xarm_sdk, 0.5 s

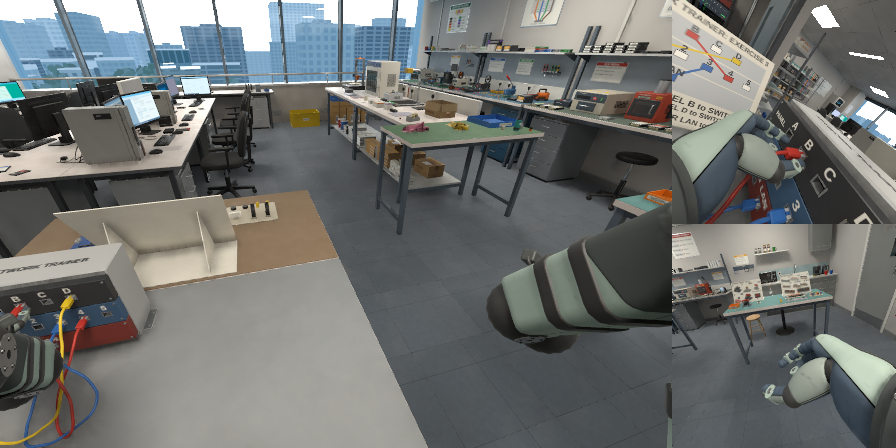R 449 -466 1127, 77 -31 -56, -38 -93 -1, 19, tips 13 17 104, 13 61 105, 5 36 62, -8 34 56. L 643 548 1066, 99 11 -10, 11 -99 1, 16, tips 12 -19 104, 12 -60 105, 6 -36 59, -8 -34 54. Base. Camera 142 -15 1518, 84 -15 -52, -17 -99 0
right.set_servo_cartesian([448.7, -465.6, 1127.2, -178.8, -56.0, -23.1])
right.set_gripper_position(200)
right.move_thumb(13.0, 17.3, 104.5)
right.move_index(12.5, 61.3, 105.1)
right.move_middle(5.4, 36.5, 62.3)
right.move_ring(-8.3, 34.0, 55.7)
left.set_servo_cartesian([643.2, 548.3, 1066.4, 171.6, -84.4, 14.6])
left.set_gripper_position(171)
left.move_thumb(12.5, -19.4, 104.4)
left.move_index(12.5, -60.0, 105.0)
left.move_middle(5.8, -36.4, 59.4)
left.move_ring(-8.2, -33.7, 54.5)
base.move(0.0, 0.0, 0.0)

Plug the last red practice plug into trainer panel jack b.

right.set_servo_cartesian([450.2, -465.2, 1126.7, -178.8, -55.8, -23.1])
right.set_gripper_position(202)
right.move_thumb(12.7, 17.0, 104.3)
right.move_index(12.2, 61.7, 104.8)
right.move_middle(5.3, 36.8, 62.0)
right.move_ring(-8.3, 33.8, 56.4)
left.set_servo_cartesian([644.7, 549.3, 1066.2, 171.8, -84.4, 14.4])
left.set_gripper_position(198)
left.move_thumb(12.5, -17.4, 104.4)
left.move_index(12.7, -61.7, 105.6)
left.move_middle(4.8, -36.4, 62.4)
left.move_ring(-9.1, -33.4, 58.0)
base.move(0.1, 0.0, 0.0)
